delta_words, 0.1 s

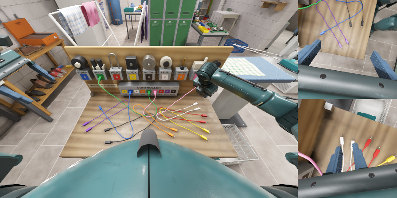R 323 424 408, 39 90 22, 54 -2 -84, 23. L -403 249 273, 44 90 0, 0 0 -100, 110. Base. Head 0 49. Camera 575, 0 75 66, 100 0 0

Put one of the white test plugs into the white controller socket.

R left 1 down 49 away 16 tipaway 1 cw 1 tipright 2 L right 0
